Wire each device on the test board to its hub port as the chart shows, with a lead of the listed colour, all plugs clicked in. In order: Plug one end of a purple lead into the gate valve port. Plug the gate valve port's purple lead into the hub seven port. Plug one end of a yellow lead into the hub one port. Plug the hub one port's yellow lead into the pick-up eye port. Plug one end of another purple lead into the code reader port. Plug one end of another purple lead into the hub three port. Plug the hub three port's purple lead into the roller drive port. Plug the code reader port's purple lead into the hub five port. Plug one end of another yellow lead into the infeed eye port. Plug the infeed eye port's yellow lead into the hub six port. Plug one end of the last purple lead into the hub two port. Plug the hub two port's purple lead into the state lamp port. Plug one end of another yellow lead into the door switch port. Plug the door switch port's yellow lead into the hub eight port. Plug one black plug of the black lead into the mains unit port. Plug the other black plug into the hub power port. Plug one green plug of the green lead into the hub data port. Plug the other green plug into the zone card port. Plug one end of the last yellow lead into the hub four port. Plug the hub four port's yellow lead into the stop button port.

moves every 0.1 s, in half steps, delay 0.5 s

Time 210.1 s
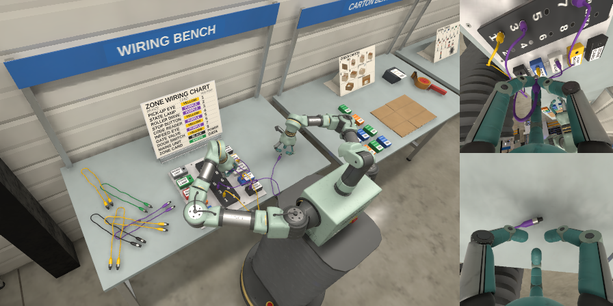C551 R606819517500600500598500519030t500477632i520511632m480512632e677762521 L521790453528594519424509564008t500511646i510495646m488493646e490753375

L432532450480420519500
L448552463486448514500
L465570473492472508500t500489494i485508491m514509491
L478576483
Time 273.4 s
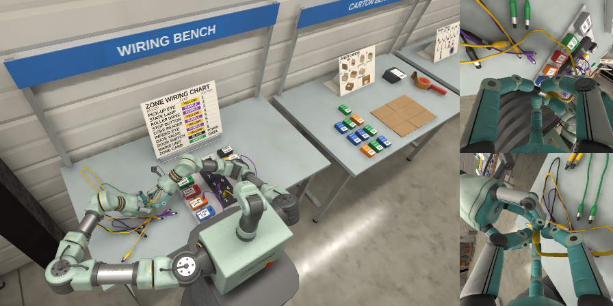C551 R437791410435562456552578534017t500485647i515509646m485509646e535786454 L432798406554577535486468593013t500516631i512494632m487493631e394743316

Rt500516492i485492490m516491490
Rt500519490i480489487m521488486
hold
hold
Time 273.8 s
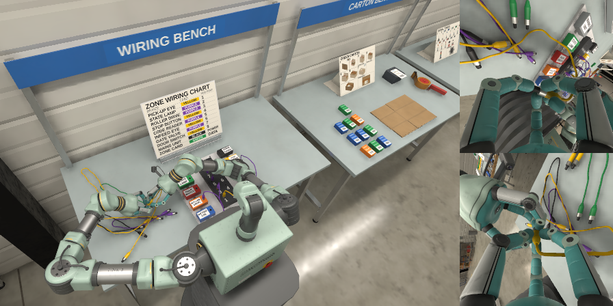C551 R437791410435562456552578534012t500486647i512507647m488507647e535786454 L432798406554577535486468593013t500516631i512494632m487493631e394743316

R504498498
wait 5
Lt500496498m504505497
Lt500501500i499500500m501500500
Lt500502500i501499500m499499500
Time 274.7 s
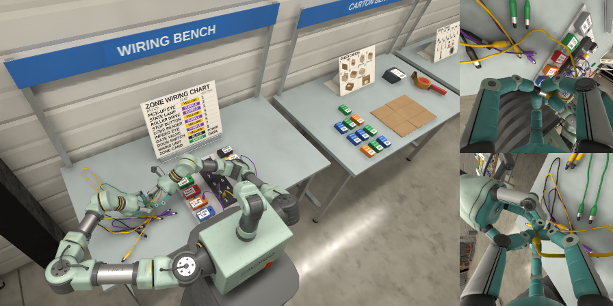C551 R437791410435562456552578534008t500489646i510506646m489507646e535786454 L433798406554577535486468594013t500516631i512494632m487493631e394743316

Lt500503500i503498500m497499500
Lt500503500i504498500m496498500
Lt500505500i507496500m494497500
Lt500503500
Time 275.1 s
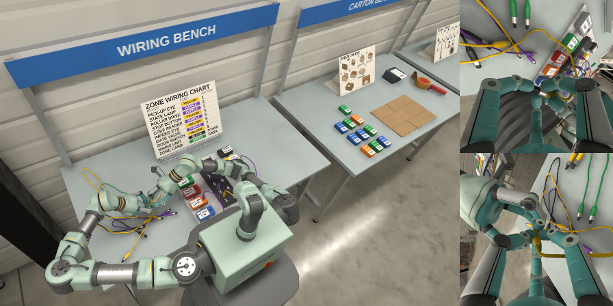C551 R437791410435562456552578534008t500489646i510507646m489507646e535786454 L433798406554577535486468593014t500517632i512494632m487493632e394743316

hold
Li502498501
Lt500500501m499499501
hold
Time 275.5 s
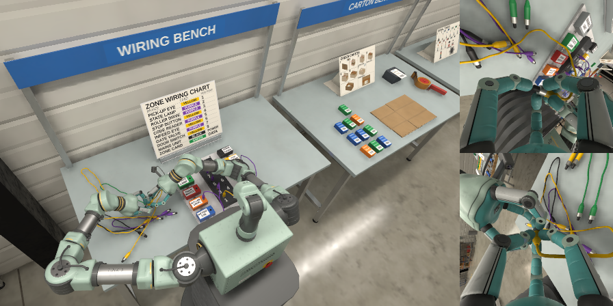C551 R437791410435562456552578534008t500489646i510507646m489507646e535786454 L433797406554577535486467593021t500520632i515492632m484491632e394743316

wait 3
L498496496
L492494492
R508492503499500498500 L483492479496498502500
R516486506499502498500t500516491m520487486 L470492458492496506500
R520478511494510490500 L459496428481488512500
R524476512486524476500 L458502394468478522500
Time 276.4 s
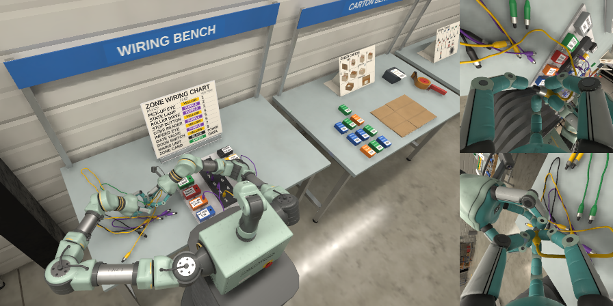C551 R437791410435562456552578534008t500489646i510507646m489507646e535786454 L433797406554577535486468593030t500523633i520489633m480488633e394743316

R519478509475542456500 L462512366458468530500
R513484505468560439500 L465520348451460538500
R504488500464576428500 L468538349451456544500
R501492497462586425500 L470562361450452547500
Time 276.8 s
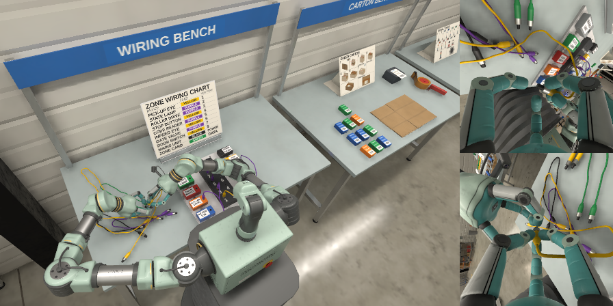C551 R438790410435563456553578534008t500489646i510507646m489507646e536785455 L429797403553578534485469594030t500523633i520489633m480488633e395742311

R501492497465594426500 L477582382455454547500
R499494498470600428500e432440472 L482596404460456545500
R500494500474604431500 L489586431470466538500
R501494497479608433500e437430468 L494562455481476527500e497504514
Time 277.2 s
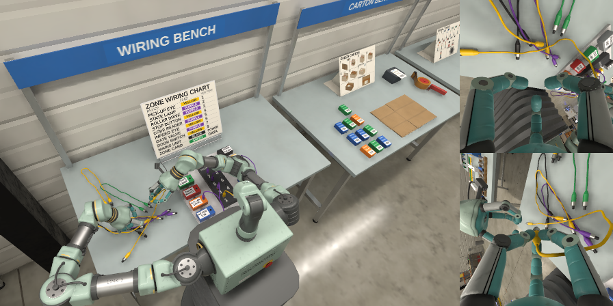C551 R440787412442571461574566511008t500489646i510507646m489507646e532778456 L422799383536591523473486595030t500523633i520489633m480488633e398742297

R500494496485610437500e441420468 L499534477
R500494496491612441500e446408468
R500496496497614445500e445406462
R500496496503616449500e445408456 L504498498498500501500
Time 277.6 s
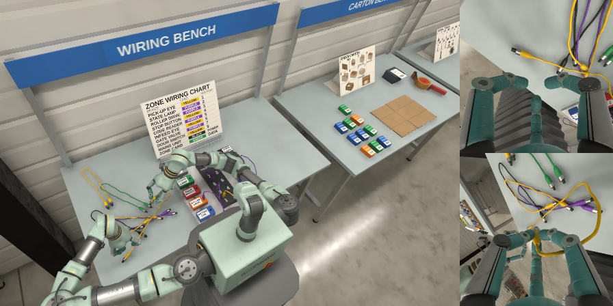C551 R440787412457586472587531460008t500489646i510507646m489507646e522769452 L418812364509599506452499588030t500523633i520489633m480488633e399745292

R499496498507612454500
R499496498510604461500e449432445
R501496497510584472500
R504496498509556481500e473458466
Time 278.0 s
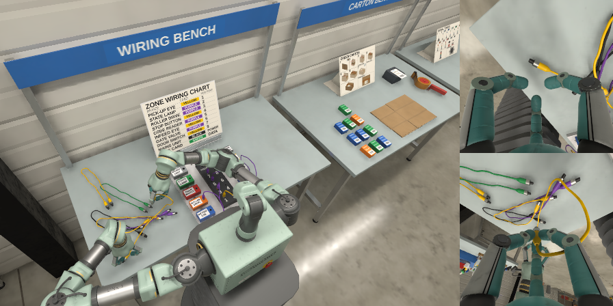C551 R440787412473595483561503421008t500489646i510507646m489507646e515759449 L417819360500600501446500584030t500523633i520489633m480488633e399745293

R504496498505532491500
hold
hold
hold
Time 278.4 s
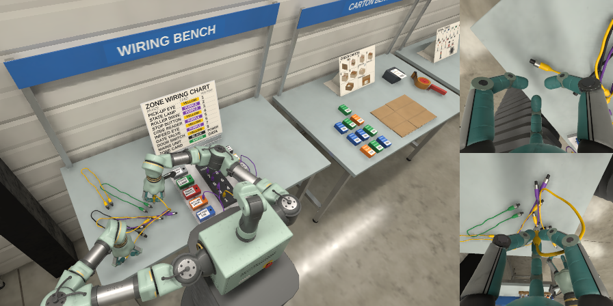C551 R440787412494600496499496400008t500489646i510507646m489507646e506745440 L417819360500600500446500584030t500523633i520489633m480488633e399745293

hold
hold
hold
hold
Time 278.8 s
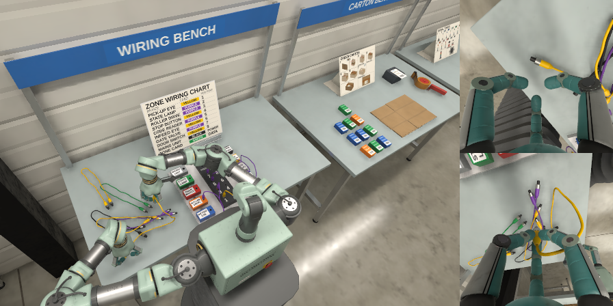C551 R441787412500600500480500402008t500489646i510507646m489507646e505742439 L417819360500600500446500584030t500523633i520489633m480488633e399745293

hold
hold
hold
hold
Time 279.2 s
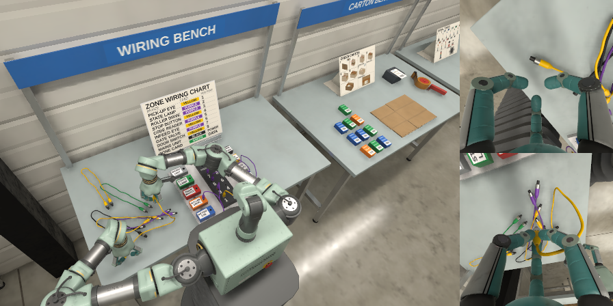C551 R441787412500600500479500402008t500489646i510507646m489507646e505742438 L417819360500600500446500584030t500523633i520489633m480488633e399745293

Lt500506500i505497500m495497500
Lt500511503i513493506m487493506
Lt500516511i515491512m485492512
Lt500516513i512493511m488493511
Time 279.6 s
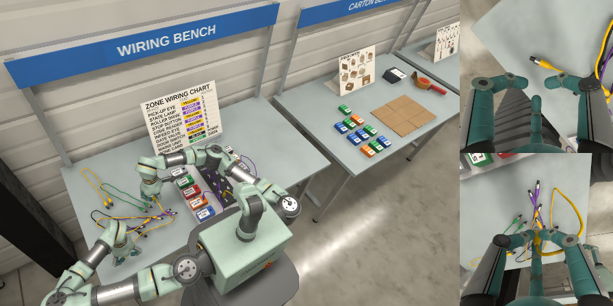C551 R440787412500600500480500402008t500489646i510507646m489507646e505742438 L417819360500600500446500584030t500523633i520489633m480488633e399745293

Li509495508m492495508
hold
hold
hold
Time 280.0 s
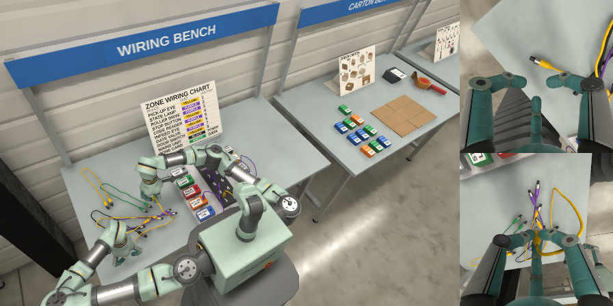C551 R440787412500600500480500402008t500489646i510507646m489507646e505742439 L417819360500600500446500584047t500531635i527484636m472484636e399745293

Lt500501500
Lt500501500
hold
hold
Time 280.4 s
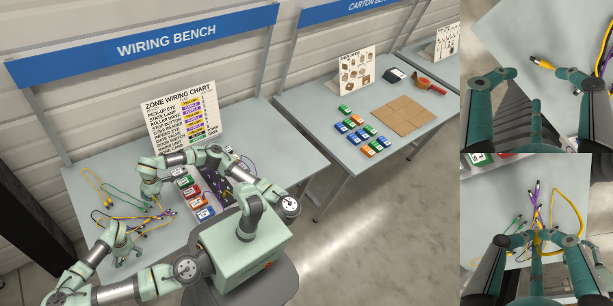C551 R440787412500600500480500402008t500489646i510507646m489507646e505742439 L417819360500600500446500584072t500544647i539478646m462478646e399745293

hold
hold
hold
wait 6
L501498497
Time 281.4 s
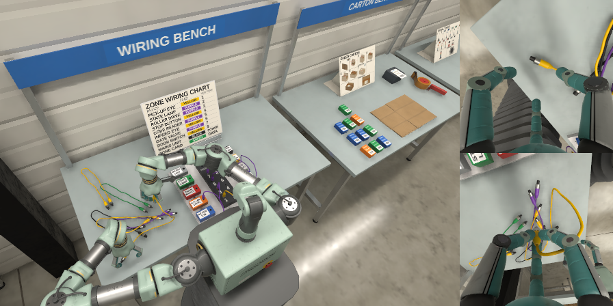C551 R440787412500600500480500402008t500489646i510507646m489507646e505742439 L417819360500600500446500584074t500545647i539478647m461478647e399745293

L500504494500496500500
L496516484500492500500
L493530477500488500500
L492542475501486502500
L493546479501486502500
L498544486
L498538494500494500500
L496526502
L490516506
